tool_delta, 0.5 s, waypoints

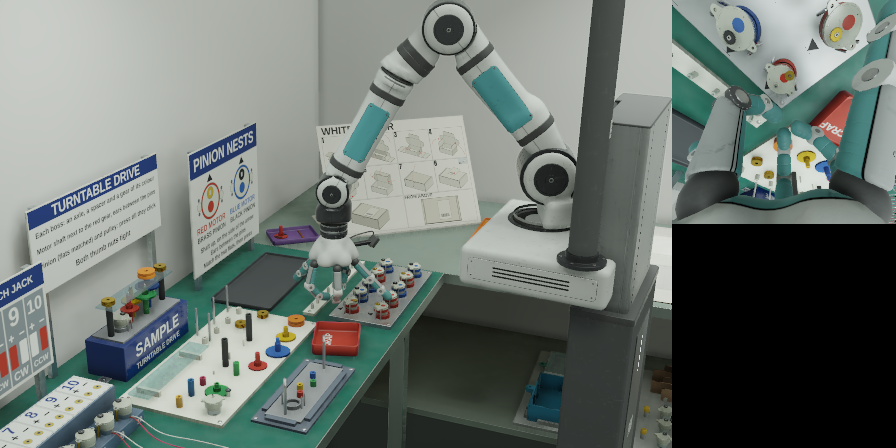R -2 834 1778, 0 100 0, -46 0 -89, 16, tips 0 -16 133, 113 -37 129, 10 13 132, -10 13 132, -112 -36 130. Camera 885, 0 35 94, 100 0 0

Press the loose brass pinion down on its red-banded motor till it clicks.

R522476500500500500501t500501500i499500500m501500500r500500500l500500500
